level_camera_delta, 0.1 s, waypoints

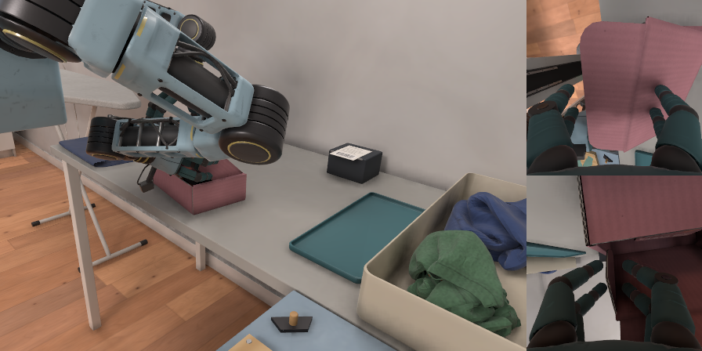R -115 293 777, 72 40 57, -57 -13 81, 24, tips 19 -22 131, 19 18 131, -19 19 131, -19 -19 131. L -194 235 835, -22 96 -19, 71 29 64, 107, tips 19 62 131, 19 -61 131, -19 -61 131, -19 61 131. Base. Camera 404, 2 38 93, 100 -5 0

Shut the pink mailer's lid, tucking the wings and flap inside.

R500500500500500500497t500504500i500500500m500501500r500500500 L500500500499499500499t500499500i500500500r500500499 B500500500
